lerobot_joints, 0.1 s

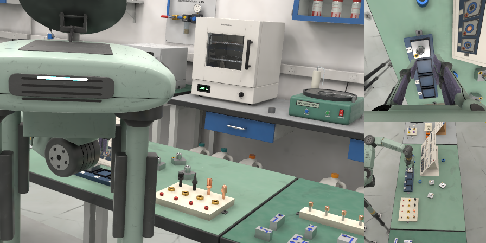R joints -52 110 80 116 67 90 -104, 635 -70 102, 0 1 -100, 62 -78 -1, 38. Torso joints 608. Base. Camera -1010 -48 584, 96 -19 -22, -18 -98 7
{"j1.pos": -52.2, "j2.pos": 110.3, "j3.pos": 80.0, "j4.pos": 116.4, "j5.pos": 67.4, "j6.pos": 90.0, "j7.pos": -104.5, "grip.pos": 31, "t1.pos": 608.3, "forward.pos": 0.0, "left.pos": 0.0, "turn_left.pos": 0.0}

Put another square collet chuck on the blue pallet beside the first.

{"j1.pos": -45.0, "j2.pos": 110.1, "j3.pos": 79.8, "j4.pos": 115.8, "j5.pos": 67.1, "j6.pos": 91.8, "j7.pos": -95.6, "grip.pos": 36, "t1.pos": 608.2, "forward.pos": 0.0, "left.pos": 0.1, "turn_left.pos": 0.0}
